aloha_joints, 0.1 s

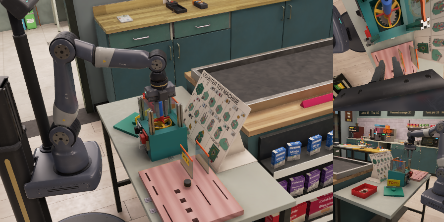R joints 8 17 81 0 83 -112, 460 -59 1033, 0 0 -100, 97 24 0, 22. Torso joints 416. Base. Camera 376 -1390 1805, 7 87 -50, 99 -12 -7
[0.146, 0.288, 1.409, -0.004, 1.447, -1.963, 0.20, 0.416, 0.000, 0.000, 0.000]

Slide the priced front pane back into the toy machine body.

[0.211, 0.397, 1.347, -0.005, 1.398, -2.027, 0.20, 0.416, 0.000, 0.000, 0.000]
